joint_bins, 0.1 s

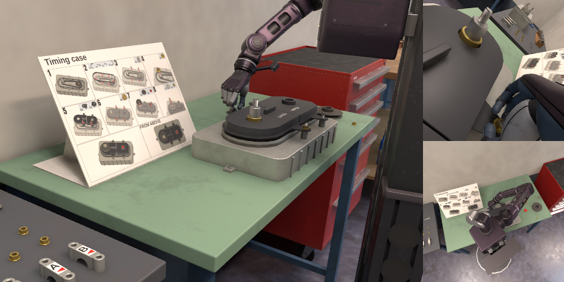R joints 75 74 -117 115 100 -24 -53, 338 -212 92, 0 1 -100, 27 96 1, 7, tips 14 25 91, 15 53 92, 6 36 62, -8 34 55, -17 32 49. Torso joints 821. Base. Camera 63 1065 455, 24 -91 -33, -96 -28 7

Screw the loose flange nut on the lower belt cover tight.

127 125 133 120 138 124 119 19 128 128 128 128 128 128 128 128 128 128 128 128 128 128 129 128 128 128 128
